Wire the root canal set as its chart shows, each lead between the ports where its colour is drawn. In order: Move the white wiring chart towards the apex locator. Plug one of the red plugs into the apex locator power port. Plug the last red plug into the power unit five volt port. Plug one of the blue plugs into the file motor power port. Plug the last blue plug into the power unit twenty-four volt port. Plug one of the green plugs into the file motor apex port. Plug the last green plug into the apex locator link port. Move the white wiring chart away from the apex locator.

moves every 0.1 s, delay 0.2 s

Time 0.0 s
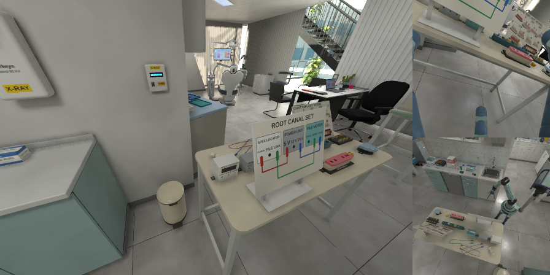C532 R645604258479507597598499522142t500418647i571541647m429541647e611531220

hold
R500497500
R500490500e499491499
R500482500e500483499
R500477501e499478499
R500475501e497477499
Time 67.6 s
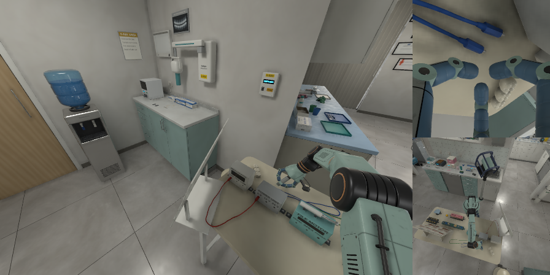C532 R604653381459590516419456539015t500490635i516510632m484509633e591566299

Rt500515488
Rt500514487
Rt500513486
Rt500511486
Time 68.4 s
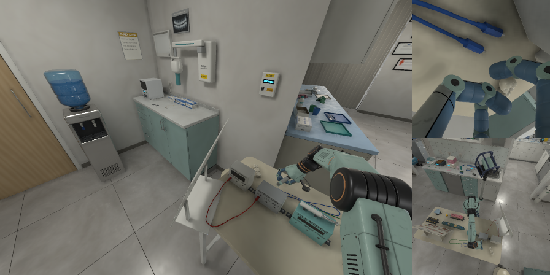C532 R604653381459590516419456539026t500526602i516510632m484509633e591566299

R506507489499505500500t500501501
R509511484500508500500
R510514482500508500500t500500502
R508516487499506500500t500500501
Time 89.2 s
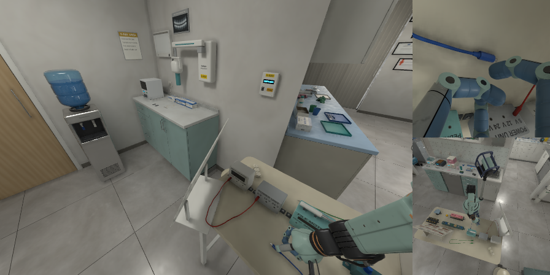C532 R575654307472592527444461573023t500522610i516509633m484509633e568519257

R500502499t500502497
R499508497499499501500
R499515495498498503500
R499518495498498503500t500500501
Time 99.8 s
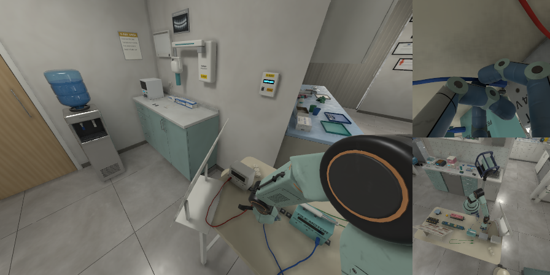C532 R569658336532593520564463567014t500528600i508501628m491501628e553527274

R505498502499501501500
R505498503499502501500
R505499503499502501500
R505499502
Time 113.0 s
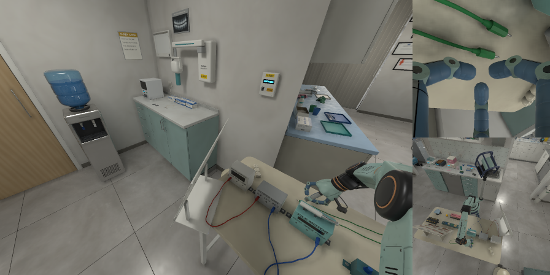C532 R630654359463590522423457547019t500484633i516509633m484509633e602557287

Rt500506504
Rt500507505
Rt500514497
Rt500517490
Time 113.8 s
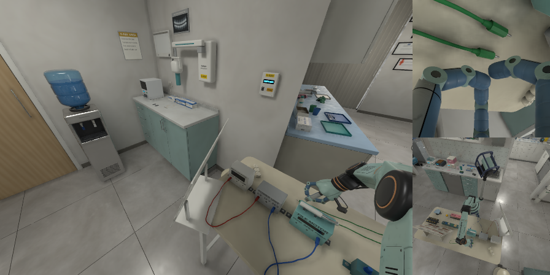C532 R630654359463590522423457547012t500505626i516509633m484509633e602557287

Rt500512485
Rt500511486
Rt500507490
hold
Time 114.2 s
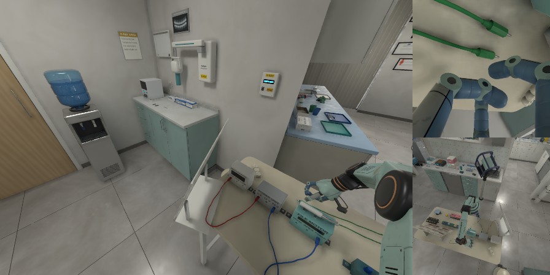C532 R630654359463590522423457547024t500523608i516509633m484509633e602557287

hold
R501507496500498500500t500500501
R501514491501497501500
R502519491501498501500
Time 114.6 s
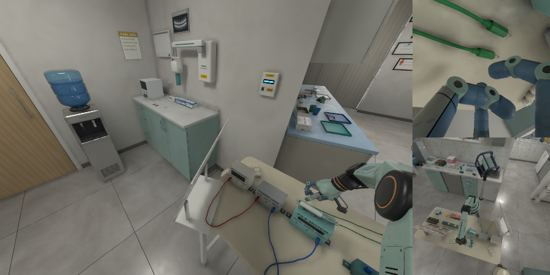C532 R630654359463590522423457547027t500528601i516509633m484509633e602557287

R502518494t500500498
R500513497500499500500t500500497
R499508498
hold
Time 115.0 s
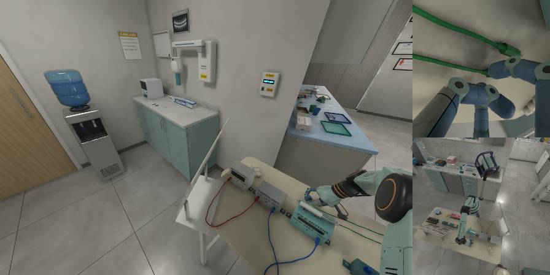C532 R631662356462590522422456545027t500528601i516509633m484509633e604560287

R500501500
Rt500500501
Rt500500502
Ri494497501m506496501
Rt500500502i493496499
Ri494496501m510494492
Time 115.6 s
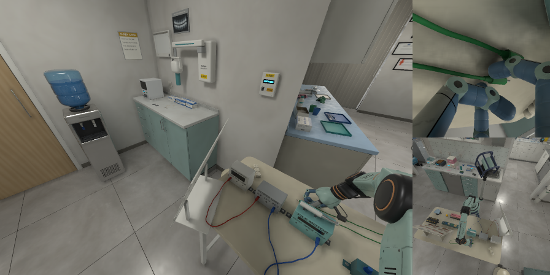C532 R631663355461590522422456544027t500528600i516509633m484509633e604561288

Rt500500498i492495497m509494492
Ri494496501m507496493
Ri492495497
Ri489494491
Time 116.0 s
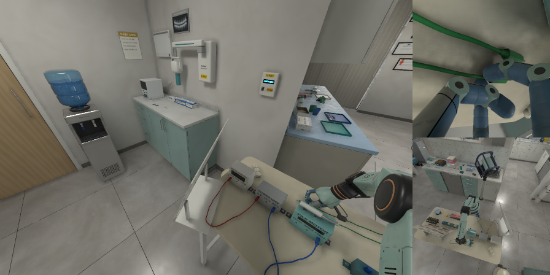C532 R631663355462590522422456544017t500528601i510506633m491504630e604560288

hold
Rt500500501i491496492
Ri493498495
Rt500500502m508501496
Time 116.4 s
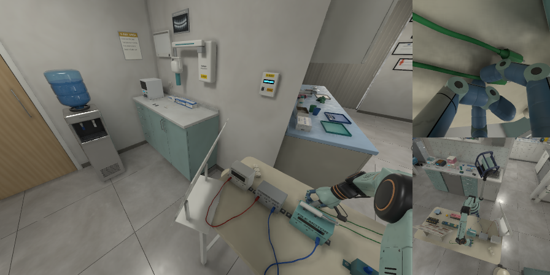C532 R631663355462590522422456544014t500528599i507502631m490501630e604561288

Rt500500502
Rt500500501i493497495
R500498500t500500498m508501495
R500490500
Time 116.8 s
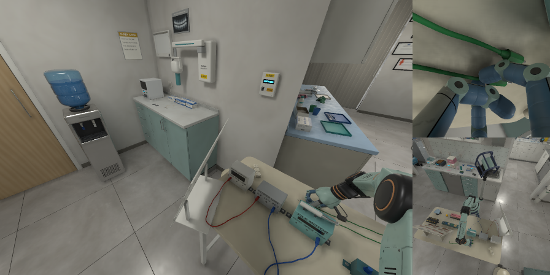C532 R631663355462590522422456544014t500528602i506502631m490501629e604561288

R500480500
R500468500500503500500
R500457500501507501500
R499444499501511502500
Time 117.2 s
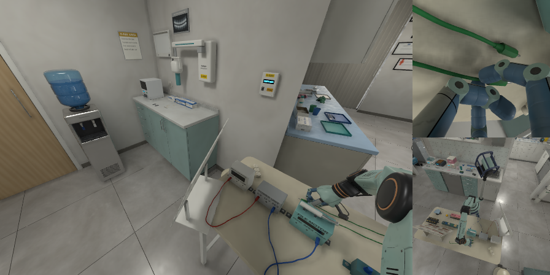C532 R631659355462590522422456544014t500528600i507502631m490501629e604558287

R499435499501514503500
R499431499502518503500
R498432499503521503500
R498431499504522503500
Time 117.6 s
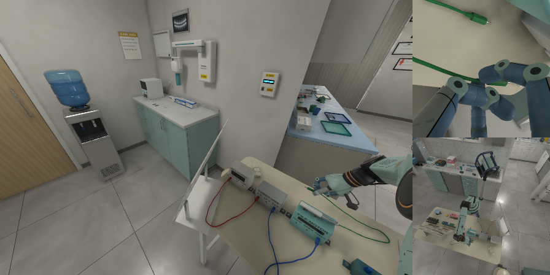C532 R631636355464589529431454555014t500528600i507502630m490501629e598545279

R498431499504522503500
R498431499504523503500
R498431500504523503500
R498431500504522502500
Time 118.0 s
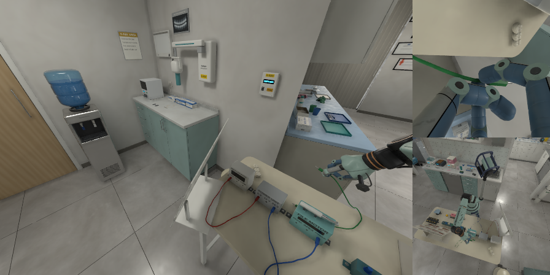C532 R630605355472585544454448571014t500528600i507502630m490501629e588530268

R498431500504522501500
R498431500504523501500
R498431500505523500500
R499432501505522500500
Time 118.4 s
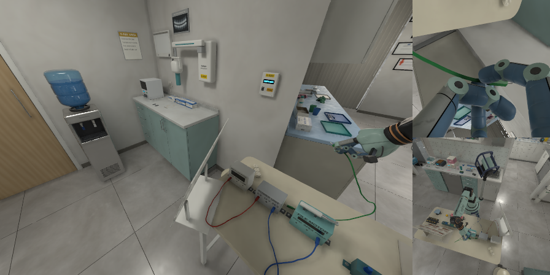C532 R629575355487581557481442579014t500528600i507502630m490501629e577521257

R498431501505523500500
R499431501505523499500
R498433501505522499500
R499441500504520499500
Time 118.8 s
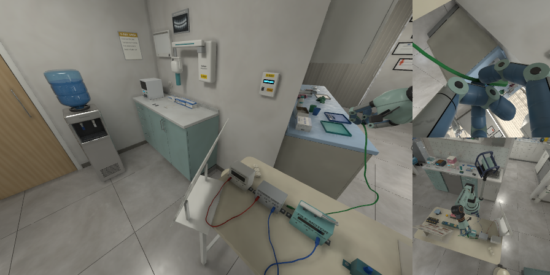C532 R629545355507577563509436577014t500528600i507502630m490501629e570517252

R499451501503516499500
R500464501502512499500
R500475501502509499500
R500487501
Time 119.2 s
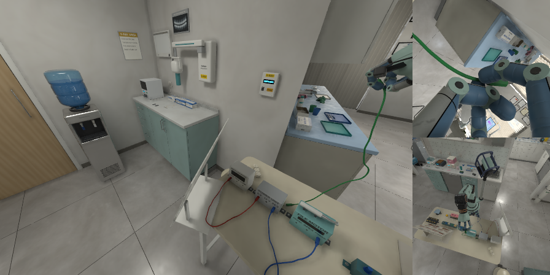C532 R629518355527573562529432567014t500528600i507502630m490501629e571519255

hold
hold
R500500500
hold
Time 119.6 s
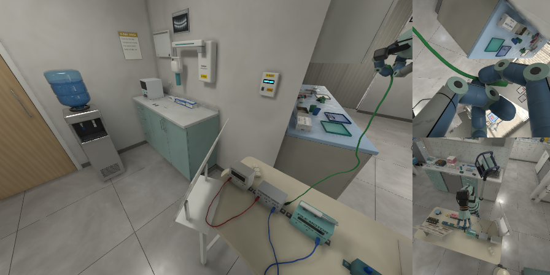C532 R629512355532572561534431564014t500528600i507502630m490501629e573521259

hold
hold
hold
hold
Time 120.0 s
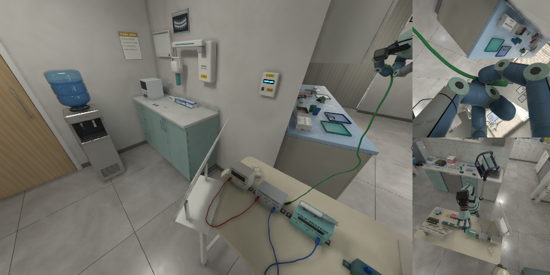C532 R629512355532572561534431564014t500528600i507502630m490501629e573521259

hold
hold
hold
hold
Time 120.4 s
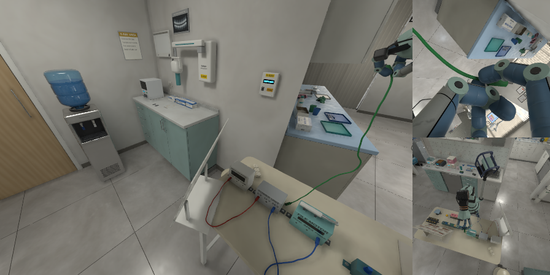C532 R629512355532572561534431564014t500528600i507502630m490501629e573521259

hold
hold
hold
hold
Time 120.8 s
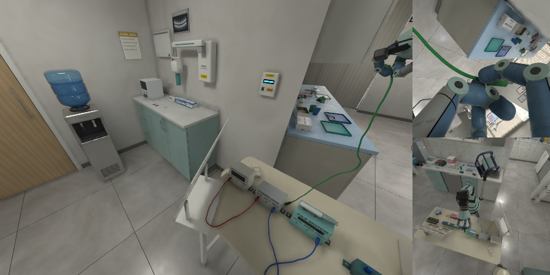C532 R629512355532572561534431564014t500528600i507502630m490501629e573521259

hold
hold
hold
hold
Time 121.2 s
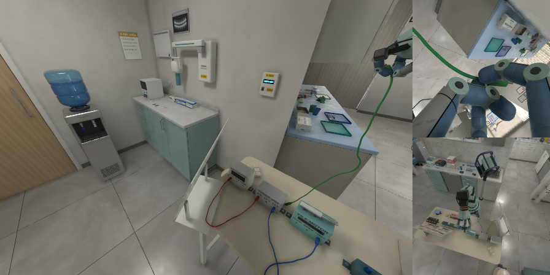C532 R629512355532572561534431564014t500528600i507502630m490501629e573521259

hold
R499498500
R495488499504501498500
R490477499508500495500
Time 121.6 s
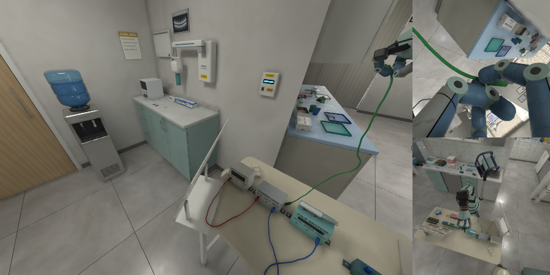C532 R629512355532572561534431564014t500528600i507502630m490501629e573521259

R485462497513499493500
R482451497516499491500
R478447496517498491500
R474447496517497492500
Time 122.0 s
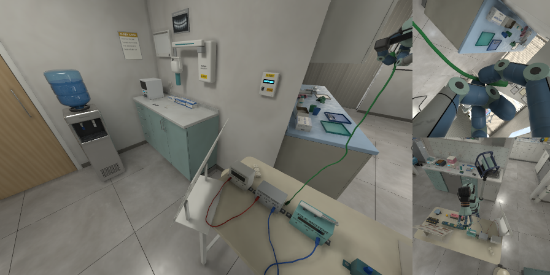C532 R625502355536563569529422555014t500528600i507502630m490501629e568518254

R470446496516496492500
R468447495515494493500
R465457495511492495500
R464469494506491498500
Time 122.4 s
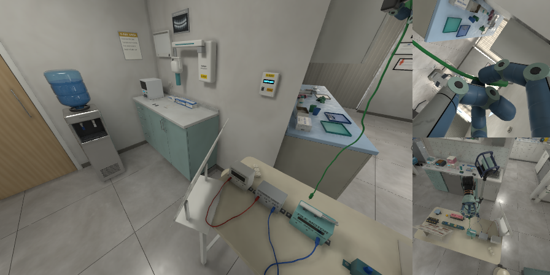C532 R614478353540539583517408535014t500528600i507502630m490501629e562515246

R464483494500490500500
R464495494496489501500
R464500494496488501500
R463500493497488501500
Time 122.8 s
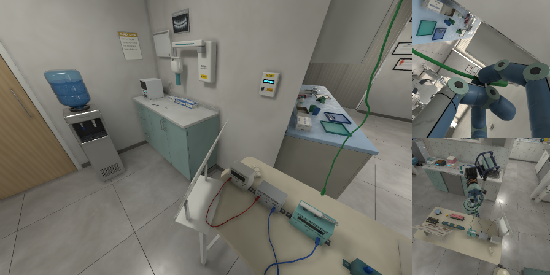C532 R598463351530530591509404528014t500528600i507502630m490501629e560514245

R462500492498488501500
R463501494499489501500
R465501494499492500500
R466501494498493500500
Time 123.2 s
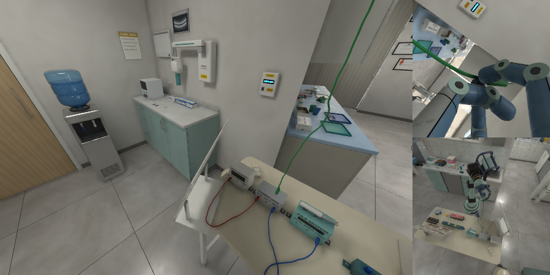C532 R582463348514534593505406533014t500528600i507502630m490501629e558513242

R468500494496494500500
R471500495495496501500
R476505497494497501500
R480510497494498500500
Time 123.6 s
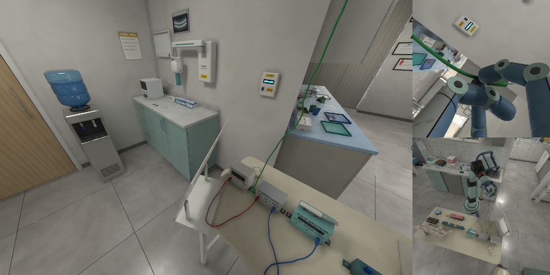C532 R567463345505536593501407536014t500528600i507502630m490501629e556513239

R484516497495499500500
R488520496495500500500
R493517497494500500500
R498513499493500501500
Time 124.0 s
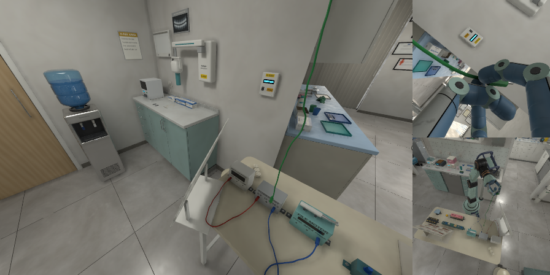C532 R558468343502544590501410544014t500528600i507502630m490501629e556513239

R500508502495500501500
hold
hold
hold
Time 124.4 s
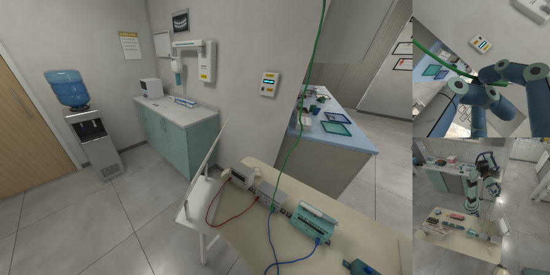C532 R556474343502551586501414551014t500528600i507502630m490501629e555513238

hold
R501509500499501499500
R501519499498502498500
R501529497497503498500
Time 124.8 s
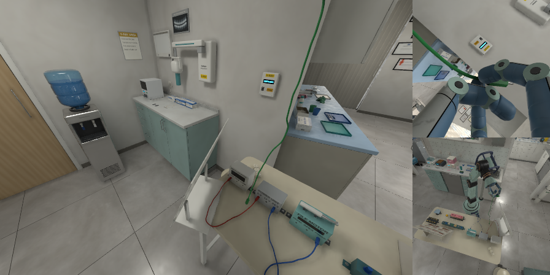C532 R556474343502551586501414551014t500528600i507502630m490501629e555513239

R501539497496505498500
R501550497494506497500
R502556497493507496500
R503560497493508496500
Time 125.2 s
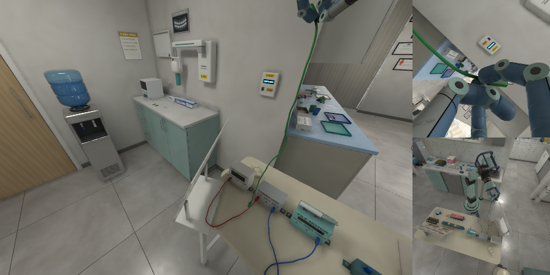C532 R557486342508555583502416555014t500528600i507502630m490501629e557511227

R502560496493508497500
R503560495492508497500
R505560494492508497500
R506559492492508498500
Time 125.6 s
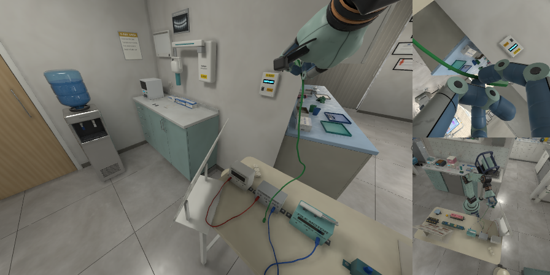C532 R558512341520562576504422562014t500528600i507502630m490501629e560512216

R507559489492509498500
R510557487492509498500
R511557486491509498500
R512556484491510498500
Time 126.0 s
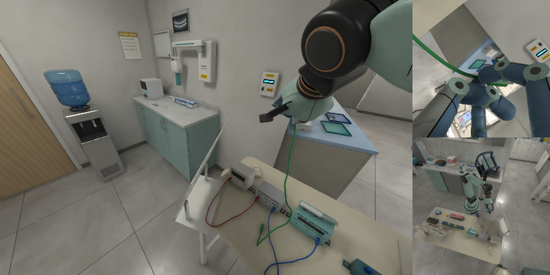C532 R561538337531569566510429570014t500528600i507502630m490501629e561512213

R514555482491510498500
R515554481491510499500
R515555480491510499500
R515554480491511499500
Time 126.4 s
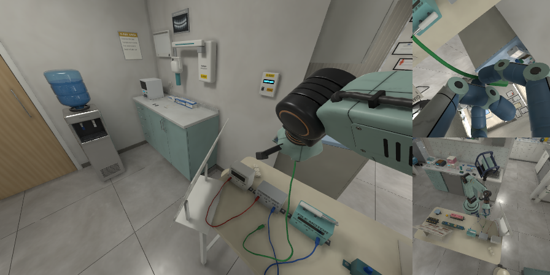C532 R567563330542575552518437576014t500528600i507502630m490501629e561512213

R516554480491511500500
R516554480492511500500
R515554479492511500500
R515554480491510500500
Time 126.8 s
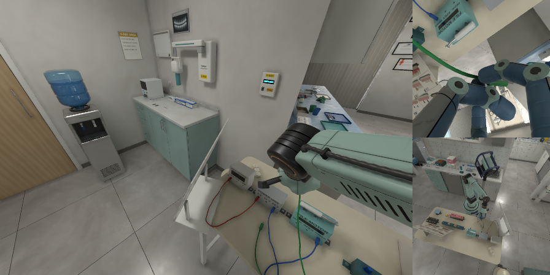C532 R574587321550580534530447580014t500528600i507502630m490501629e559511218

R515554481491510500500
R515555483492510501500
R515555486493510501500
R516556489494509501500
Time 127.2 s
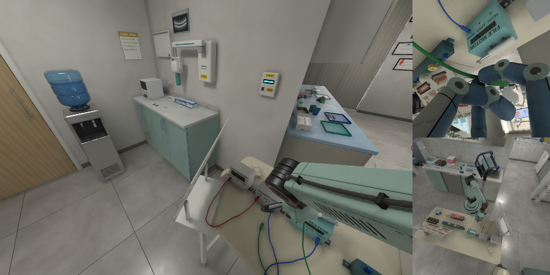C532 R581611312554583516542457580014t500528600i507502630m490501629e556512230

R515556492495507501500
R514554498497505501500
R512551502498503500500
R510542505
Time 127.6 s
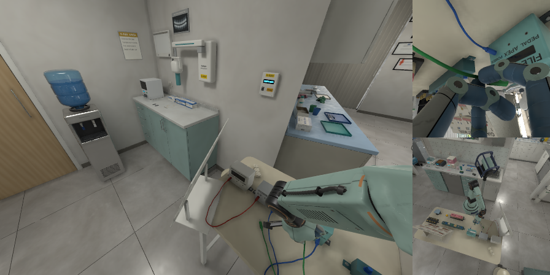C532 R588636307554584501553465577014t500528600i507502630m490501629e555516251

R508531507
R505520505
R502512503
R501505501
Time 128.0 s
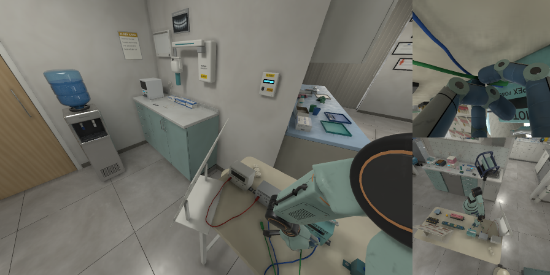C532 R593655309554584497555467576014t500528600i507502630m490501629e557525270

R501501501
R500500500
hold
R500500500500500501500
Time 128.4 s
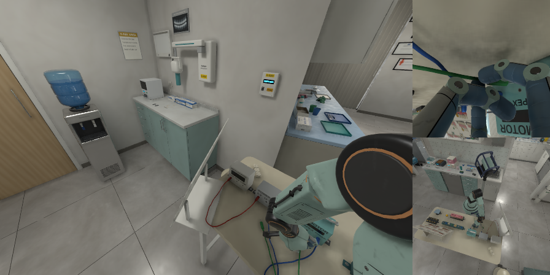C532 R593658310554584498555466576014t500528600i507502630m490501629e558527274

R501499501500502501500
R503498503500504500500
R503498503500505500500
R503497503500505500500
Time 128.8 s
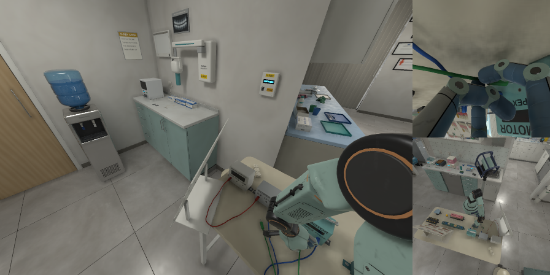C532 R594658310554584497557467575014t500528600i507502630m490501629e558527274

R504497503500505500500
R504498503500505500500
R504498504500505500500
R504499504500504500500
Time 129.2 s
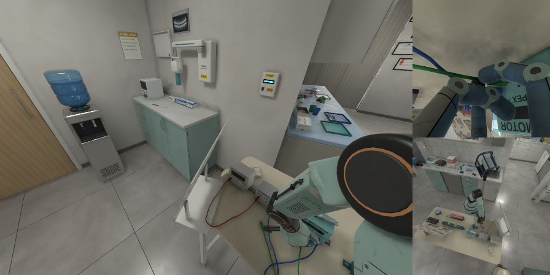C532 R595657311553584493563467571014t500528600i507501630m490501629e559527274

R504499504500503500500
R504499504
R504499504
R504500504500500499500
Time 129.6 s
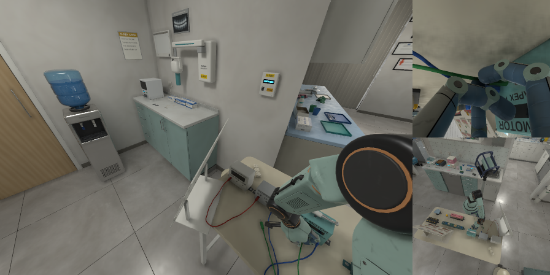C532 R597656313552585490566467567014t500528600i507501630m490501629e559528275

R504500503501499497500
R503500503503498496500
R503500504503497496500
R504501505503498496500
